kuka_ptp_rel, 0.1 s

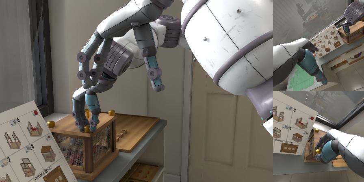R joints 131 1 -98 91 71 -95 112, 697 229 187, -4 1 -100, 92 -40 -4, 16, tips 19 40 153, 34 77 154, 8 76 154. L joints 10 79 66 121 90 -102 19, 459 547 410, 0 1 -100, -100 2 0, 119, tips 21 14 152, 30 -130 154, 6 -130 154. Torso joints 428. Base. Camera 230 1171 543, 30 -93 -23, -95 -31 0

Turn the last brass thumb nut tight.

R: PTP_REL {A1 -0.38, A2 -1.25, A3 0.23, A4 -2.07, A5 1.42, A6 -2.80, A7 4.22}
R: GRIP(0.8)
